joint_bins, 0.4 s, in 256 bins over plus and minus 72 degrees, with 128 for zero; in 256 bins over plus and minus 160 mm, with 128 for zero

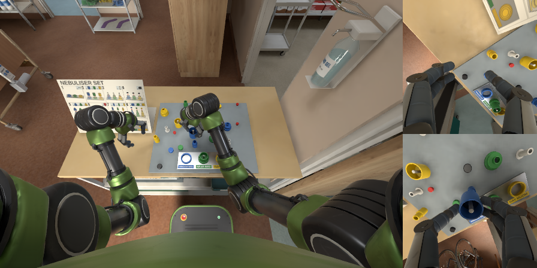R joints -29 14 111 20 -92 152, 490 42 974, -1 -3 -100, -45 -89 3, 34, tips 0 -25 145, 12 27 147, -12 25 146. L joints 21 3 131 36 -107 139, 445 294 997, 0 0 -100, 77 -64 0, 56, tips 0 37 145, 12 -36 147, -12 -36 147. Torso joints 643. Base. Head 0 60. Camera 100 1 1631, 50 0 -87, 0 -100 0

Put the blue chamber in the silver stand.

114 115 132 120 140 137 38 128 125 129 128 130 129 128 131 129 128 128 128 128 128 128 113 128 128 128 128 128 128 128 128 128 128 128 128 128 128 128
